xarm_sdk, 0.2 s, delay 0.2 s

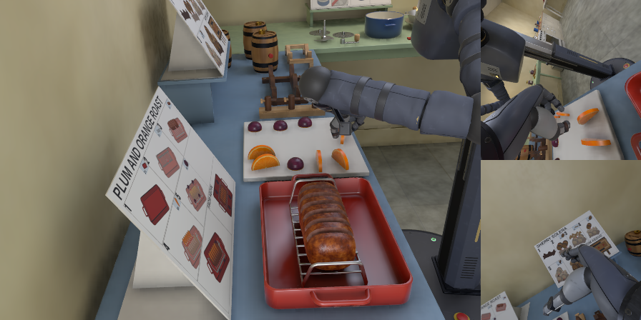R 481 -179 429, 42 84 -35, 90 -43 5, 96, tips 15 -12 123, 21 106 124, 4 106 125, -13 107 122, -28 104 102. L 331 275 109, 16 -47 -86, 89 45 -8, 11, tips 15 -28 124, 16 -65 125, 6 -44 75, -10 -40 66, -21 -39 60. Base. Camera 412 1250 591, 15 -86 -50, -99 -14 -6
right.set_servo_cartesian([480.8, -179.3, 429.2, 171.8, -69.3, 72.1])
right.set_gripper_position(850)
right.move_thumb(14.9, -12.0, 123.1)
right.move_index(21.1, 105.6, 124.2)
right.move_middle(3.9, 106.3, 125.3)
right.move_ring(-12.5, 106.7, 121.6)
right.move_little(-28.1, 104.4, 102.2)
left.set_servo_cartesian([331.4, 275.3, 109.1, -174.6, 29.7, 119.7])
left.set_gripper_position(96)
left.move_thumb(15.3, -28.5, 124.3)
left.move_index(15.6, -64.7, 125.4)
left.move_middle(6.0, -43.9, 74.6)
left.move_ring(-9.9, -40.3, 66.3)
left.move_little(-21.4, -38.8, 59.8)
base.move(0.0, 0.0, 0.0)

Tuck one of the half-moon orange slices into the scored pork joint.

right.set_servo_cartesian([480.2, -179.0, 429.5, 171.7, -69.3, 72.2])
left.set_servo_cartesian([330.4, 272.0, 103.1, -174.6, 29.8, 119.7])
left.set_gripper_position(97)
left.move_thumb(15.4, -28.5, 124.4)
left.move_index(15.4, -65.2, 125.5)
left.move_middle(6.0, -43.8, 74.6)
left.move_ring(-9.9, -40.4, 66.4)
left.move_little(-20.8, -38.7, 59.0)
base.move(-0.1, 0.0, 0.0)
